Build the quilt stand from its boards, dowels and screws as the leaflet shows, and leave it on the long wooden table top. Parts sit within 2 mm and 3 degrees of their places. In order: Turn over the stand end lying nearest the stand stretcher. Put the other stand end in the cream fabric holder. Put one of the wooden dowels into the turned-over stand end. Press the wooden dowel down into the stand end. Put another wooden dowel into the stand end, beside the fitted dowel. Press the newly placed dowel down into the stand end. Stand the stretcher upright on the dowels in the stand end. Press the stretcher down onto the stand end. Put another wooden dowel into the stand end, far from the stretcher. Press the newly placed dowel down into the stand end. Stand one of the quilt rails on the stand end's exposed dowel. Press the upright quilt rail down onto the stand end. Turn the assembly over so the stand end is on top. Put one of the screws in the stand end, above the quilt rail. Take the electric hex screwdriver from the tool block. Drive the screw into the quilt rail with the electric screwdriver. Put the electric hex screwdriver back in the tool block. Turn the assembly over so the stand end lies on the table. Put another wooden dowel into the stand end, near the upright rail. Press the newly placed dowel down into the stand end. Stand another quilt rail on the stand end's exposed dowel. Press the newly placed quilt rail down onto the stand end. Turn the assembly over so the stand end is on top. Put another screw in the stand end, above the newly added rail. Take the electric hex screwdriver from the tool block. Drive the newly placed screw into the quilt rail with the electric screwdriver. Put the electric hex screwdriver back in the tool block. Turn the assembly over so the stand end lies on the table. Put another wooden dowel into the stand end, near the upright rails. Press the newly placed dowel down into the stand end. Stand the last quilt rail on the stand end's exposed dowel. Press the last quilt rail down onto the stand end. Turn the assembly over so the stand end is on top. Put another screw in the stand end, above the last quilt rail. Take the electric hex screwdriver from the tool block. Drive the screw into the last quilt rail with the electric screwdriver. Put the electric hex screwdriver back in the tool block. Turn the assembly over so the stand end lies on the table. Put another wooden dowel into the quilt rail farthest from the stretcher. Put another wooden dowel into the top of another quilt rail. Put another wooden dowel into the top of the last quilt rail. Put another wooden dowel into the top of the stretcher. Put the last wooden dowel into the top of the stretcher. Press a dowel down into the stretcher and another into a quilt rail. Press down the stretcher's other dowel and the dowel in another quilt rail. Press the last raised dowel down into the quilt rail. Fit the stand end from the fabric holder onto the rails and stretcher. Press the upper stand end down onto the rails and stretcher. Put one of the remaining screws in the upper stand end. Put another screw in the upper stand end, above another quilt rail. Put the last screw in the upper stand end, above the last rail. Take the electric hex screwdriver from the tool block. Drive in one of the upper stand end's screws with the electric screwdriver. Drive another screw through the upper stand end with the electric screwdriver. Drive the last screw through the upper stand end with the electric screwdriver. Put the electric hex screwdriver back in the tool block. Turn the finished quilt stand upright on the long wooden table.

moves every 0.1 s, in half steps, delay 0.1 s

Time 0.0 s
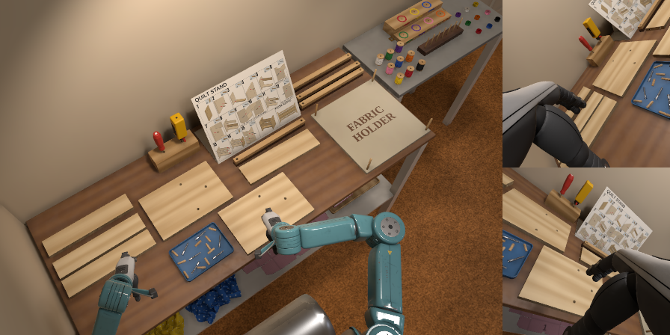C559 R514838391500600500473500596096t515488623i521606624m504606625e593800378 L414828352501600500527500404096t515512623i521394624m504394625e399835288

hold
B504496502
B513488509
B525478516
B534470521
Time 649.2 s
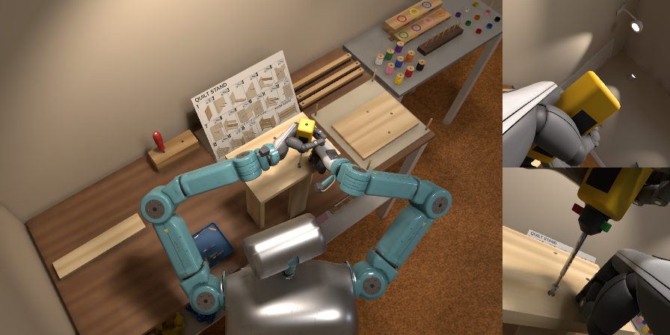C559 R546802438468590529483465592000t521544581i517551625m506543574e631803406 L549762430598495481481501402000t518462619i521451623m505463619e434793396

Ri500498499
hold
hold
hold
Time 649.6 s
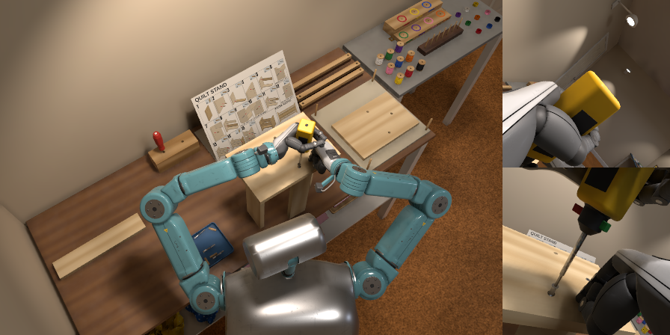C559 R546802438468590529483465592000t521544581i517551625m506543574e630803406 L549762429597496478478501402000t518462619i521451623m505463619e434794397

R497524506494500497500
R498516504496500498500
R498508502498500498500
R500502500500500500500
R500496500
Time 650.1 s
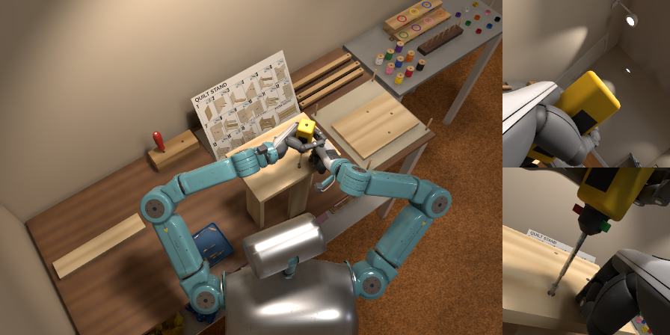C559 R546802438468590529483465592000t521544581i517549625m506543574e630802406 L549762430597496478478501403000t519462619i521451623m505463619e434794397

R500490504500498500500i500502500
R499484508500496500500i500501500
R501484510498492500500
R502488518498484500500i500501500
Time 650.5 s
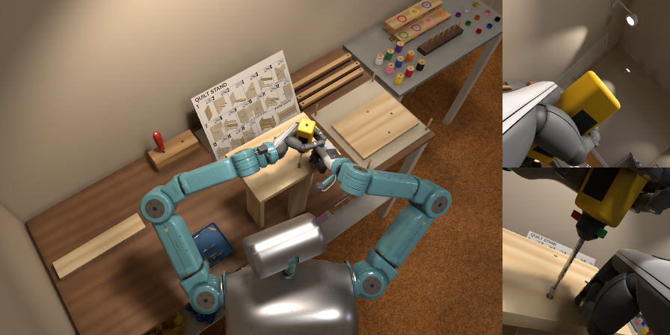C559 R546799438467590529482464592000t521544581i518546624m506543574e630802405 L549762429597496477477501403000t519462619i521451623m505463619e434794397

R506494527500476500500i500501500
R507498535500468500500
R507500537500464500500i500501500
R507502539500462500500
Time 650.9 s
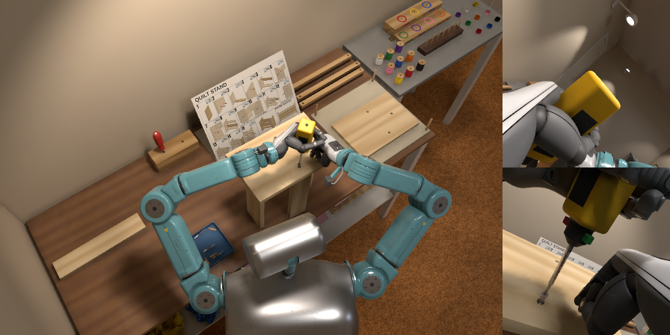C559 R547797442463590521465465587000t521544581i518545624m506543574e632808407 L549762429597496477477501403000t519462619i521451623m505463619e434794397

R507504539500462500500i500501500
R507504539500462500500
R507504539500462500500
R507502539500462500500i500501500
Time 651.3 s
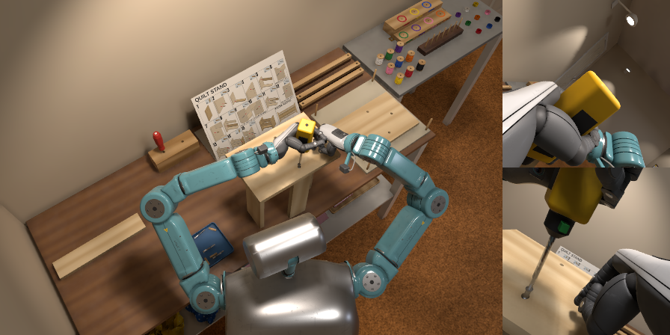C559 R549797449459590511442465574000t521544581i518545623m506543574e632814411 L549762429597496477477501403000t519462619i521451623m505463619e434794397

R507504541500462500500
R505502539500462500500
R505504539500462500500e466500525
R505504539500462500500
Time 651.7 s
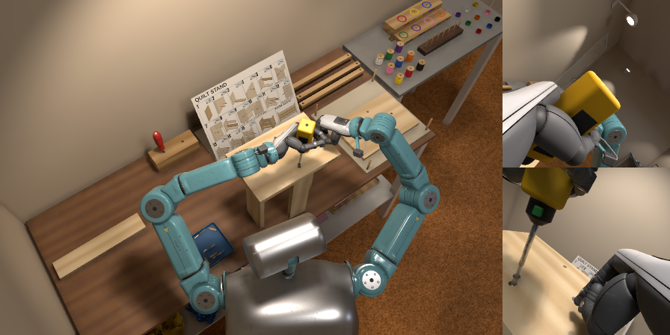C559 R550797455457590499424465555000t521543581i518545623m506543574e626816416 L549762429597496477477501403000t519462619i521451623m505463619e434794396

R505506539500464500500
R503510530500470500500
R502516522500478500500
R503516514500488498500
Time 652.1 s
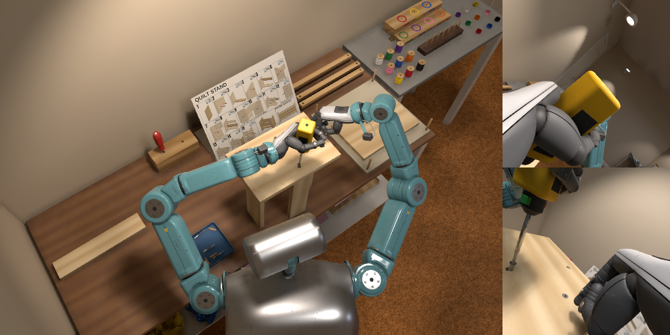C559 R551798461458590489413464535000t521543581i518545623m506543574e618816421 L549762430597496477477501403000t519462619i521451623m505463619e434793396

R501516510500494498500
R499510508
hold
hold
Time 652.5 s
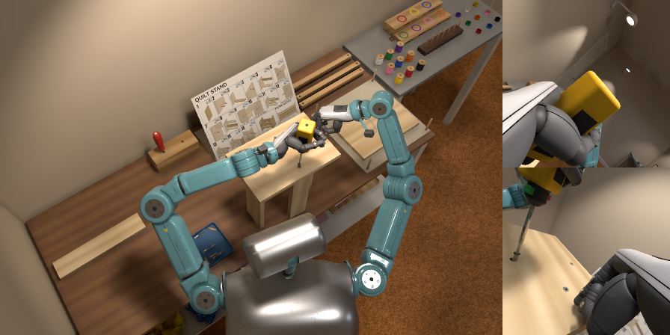C559 R551800462459590487412465531000t521543581i518545623m506543574e617817421 L549762429597496477477501403000t519462619i521451623m505463619e434793396

hold
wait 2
R499504508
R499506510
hold
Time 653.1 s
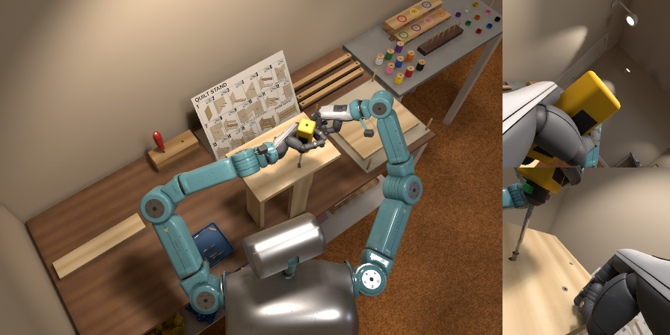C559 R551800463459590487412465531000t521543581i518545623m506543574e617817421 L549762429597496477477501403000t519462619i521451623m505463619e434794396

hold
hold
R496508506
R493512507
R493514507
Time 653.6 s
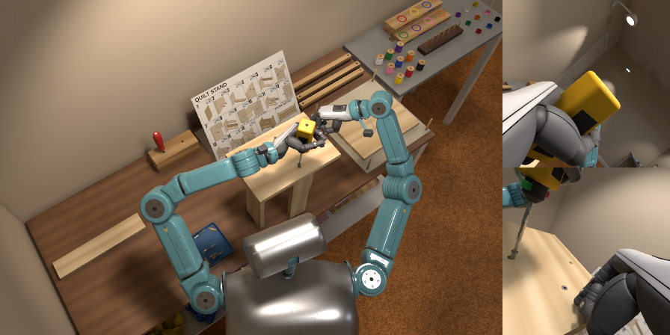C559 R550801463459590487412465531000t521543581i518545623m506543574e616817422 L549762429597496477477501403000t519462619i521451623m505463619e434794396

R497514506
R500518504
R499524506
R499526506i499501500
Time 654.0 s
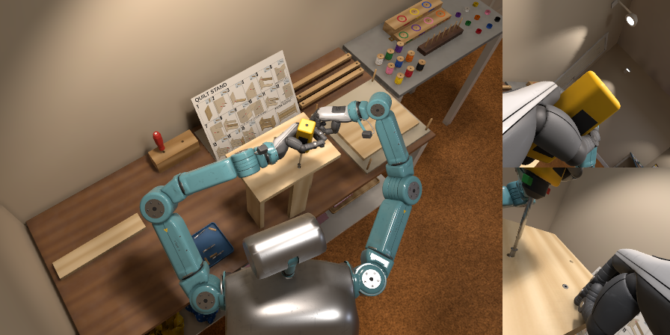C559 R550802463458590488412463531000t521543581i518545624m506543574e617819422 L550762429597496477477501403000t519462619i521451623m505463619e434794396

R499530506
Ri499502501
hold
Ri499502501
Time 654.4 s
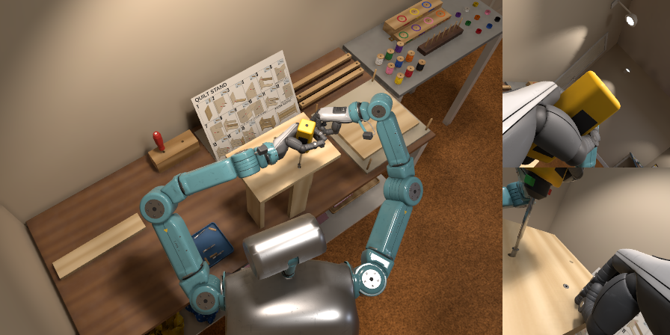C559 R551802462458590488413463531000t521544581i517548625m506543574e618819422 L550762429597496477477501403000t519462619i521451623m505463619e434794397

R495530510i499502501
hold
hold
R493532509
R495534510
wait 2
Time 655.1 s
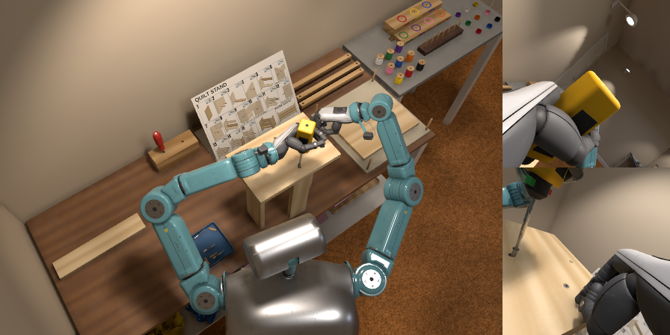C559 R551802462457590489413462531000t521544581i517549625m506543574e618819422 L550762429597496478478501403000t519462619i521451623m505463619e434794397

R493534511
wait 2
L500528524492492495500
L498528528493484493500
L499528532491480493500e500506504
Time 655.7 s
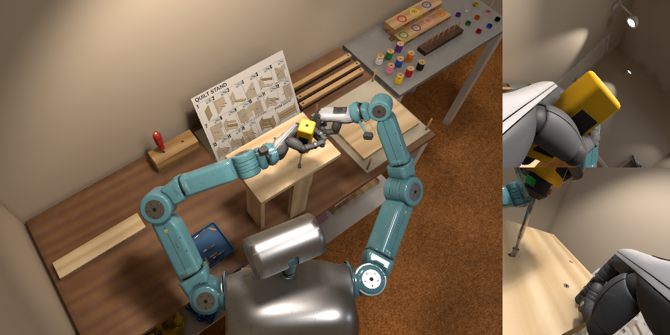C559 R551802462457590489413462531000t521544581i517549625m506543574e618819422 L550762430598496483483502402000t519462619i521451623m505463619e434792395

L499528532491478493500e501514512
L500528528493480493500e508518521
L502528524495480494500e506520523
Le504522522
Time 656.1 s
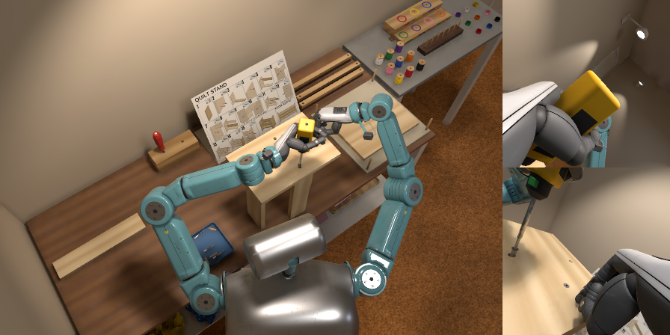C559 R551802463457590489413462531000t521544581i517549625m506543574e618820422 L550762432600495497497501400000t519462619i521451623m505464619e435790394

R495534510
L498526520495496494500
hold
L500528518
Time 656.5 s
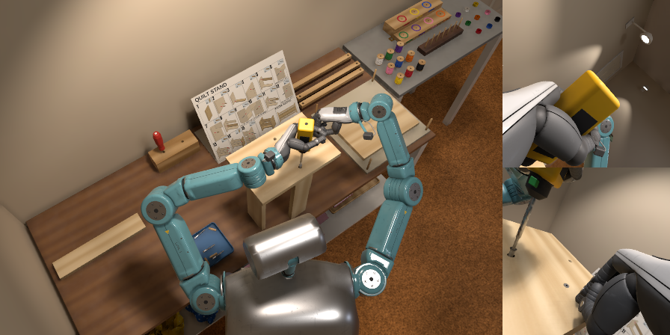C559 R551802462457590489413462531000t521544581i517550625m506543574e618820422 L550762433600494498498500400000t519462619i521451623m505464619e436790394

hold
Ri500499499
hold
hold
L500528518494506496500
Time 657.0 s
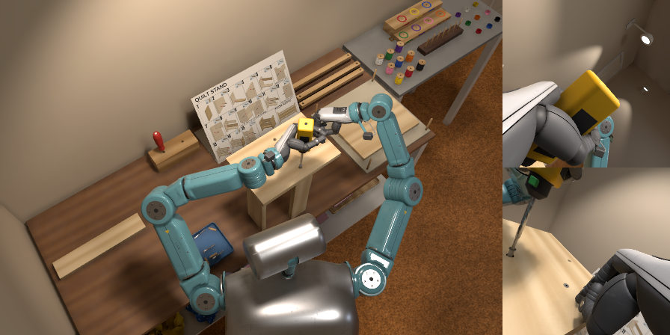C559 R550802462457590489413462531000t521544581i517549625m506543574e618820422 L550761433600494499499500400000t519462619i521451623m505464619e436790395

L501528516494514496500
Ri500501500 L499530512496518496500
L501530510496520498500
L501530514494520497500
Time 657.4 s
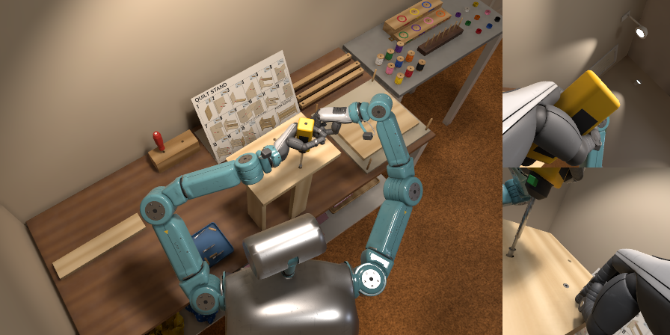C559 R550802462457590489413462531000t521544581i517549625m506543574e618820422 L550762431599495487487500401000t519462619i521451623m505464619e434791394

L499528516494518496500
Ri499502500
hold
hold
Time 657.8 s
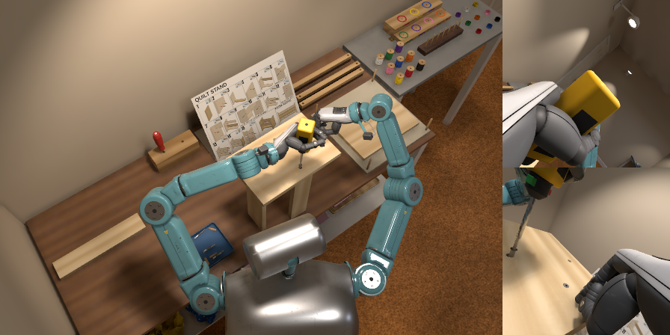C559 R550802462457590488413462531000t521544581i517549625m506543574e618820422 L550762430598495480480501402000t519462619i521451623m505463619e434791394

L498526520494504496500
Ri499503500 L496526520
L498526520494504497500
L500524518
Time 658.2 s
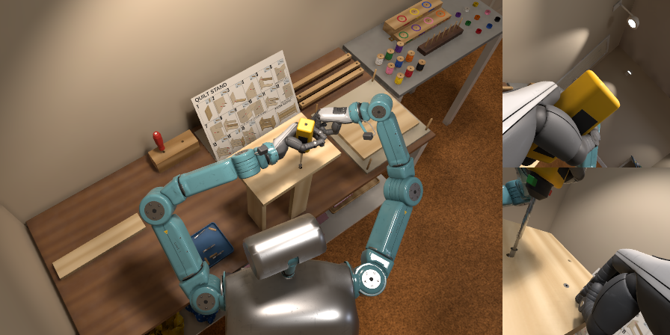C559 R550802462457590488413462531000t521544581i517549625m506543574e618820422 L549762430598495479479501402000t519462619i521451623m505463619e434792395

Ri499503500 L500524518
Ri499504501
hold
hold
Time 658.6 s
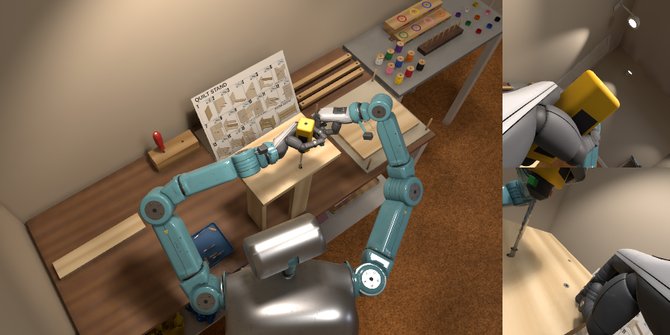C559 R551802462457590488413462531000t521544581i517550625m506543574e618820422 L549761430598495480480500402000t519462619i521451623m505463619e434792395

R495534512
R495536512e506508499 L499526516e496506506
Re508504495 L501528516e494502505
R495538512e509500493 Le494498505
Re509500491 Le494496505
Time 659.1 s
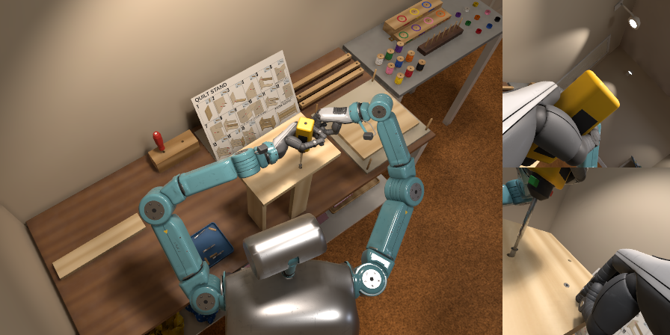C559 R551802462457590488413462531000t521544581i517551625m506543574e619818420 L549761430598495480480500402000t519462619i521451623m505463619e433790394

Re507498491 Le493498507
R495536512e507496491 Le493502511
Re507496491 L499526516e493508515
R495534512e505498492 Le495512516
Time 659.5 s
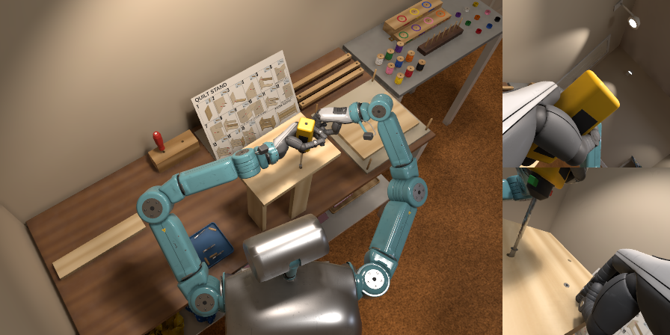C559 R550802462457590488413462531000t521544581i517551625m506543574e620815418 L550761430598495480480500402000t519462619i521451623m505463619e433786394

Re502500496 L499524516
hold
hold
hold
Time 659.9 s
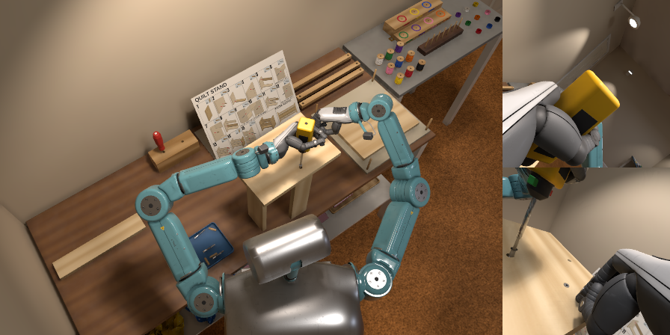C559 R550802462457590488413462531000t521544581i517551625m506543574e621814417 L550761430598495480480500402000t519462619i521451623m505463619e432786394

L499526514
hold
R495536512e502506498 L499526516e497520514
Re504502494 Le497518516
Re505500492 L499528514e495518516
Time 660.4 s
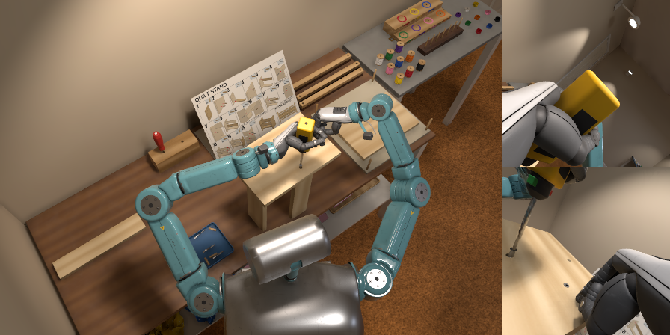C559 R550802463457590488413462531000t521544581i517550625m506543574e621813417 L550761431598495480480500402000t519462619i521451623m505463619e432786394

Re505500492 L499528516494504497500e495518516
Re505498490 Le497518514
R497538512e505496490 Le497520514
Re503496488 Le495520514
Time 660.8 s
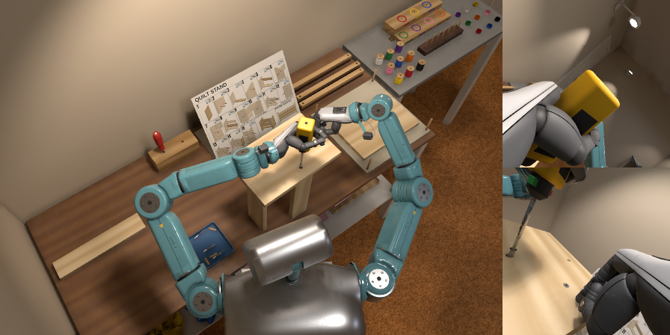C559 R550802463457590488413462531000t521544581i517550625m506543574e622810414 L550761431598495480480500402000t519462619i521451623m505463619e432785395

Re503492486 Le495518512
Ri499504500e503488486 Le495516510
R497538510e503488486 Le497518508
Re501488486 Le497518506
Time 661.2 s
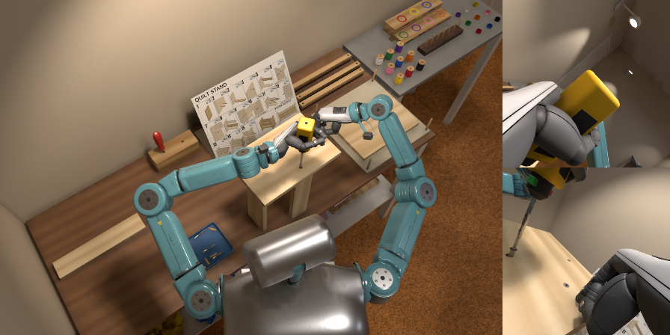C559 R550802463457590488413462531000t521544581i517551625m506543574e622805412 L550761431598495480480500402000t519462619i521451623m505463619e432784396

Re501486486 Le498516504
Re501486486 Le498514502
R497536510e499486488 Le498514500
Re499486488 Le498514498
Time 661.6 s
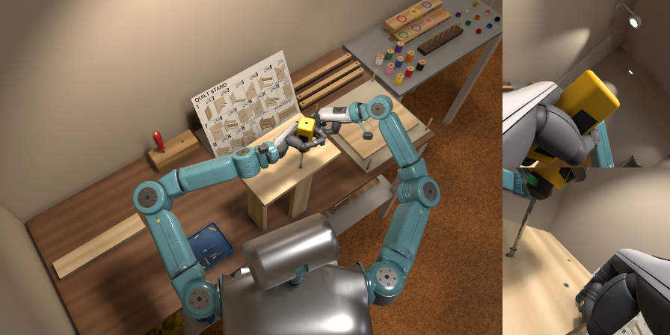C559 R550802463457590488413463531000t521544581i517550625m506543574e623800409 L550761431598495480480500402000t519462619i521451623m505463619e432783395

Re499488490 Le498514498
Re499490490 Le498514498
Re497492492 Le500514498
Re497494494 L499526512496504498500e500516498
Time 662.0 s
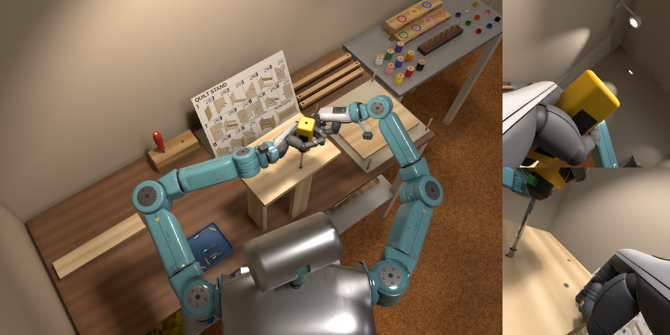C559 R550802463457590488413463531000t521544581i517550625m506543574e622796407 L550761431598495480480500402000t519462619i521451623m505463619e432782394

R497534508e499498494 Le500516498
Ri499505501e498502496
hold
L497526512
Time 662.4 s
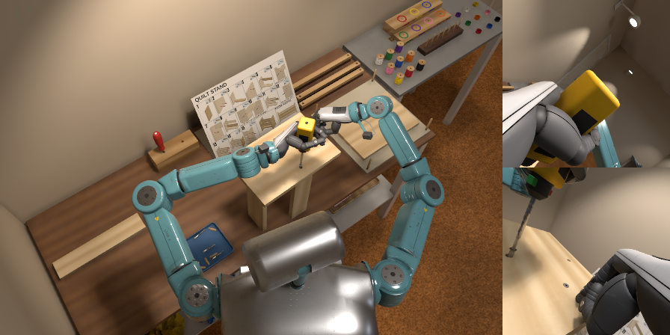C559 R550802463457590488413463531000t521544581i517550625m506543574e622794406 L550761431598495480480500402000t519462619i521451623m505463619e432782394

hold
hold
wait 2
Ri499506501 L501526514496494498500
L501526516496484498500
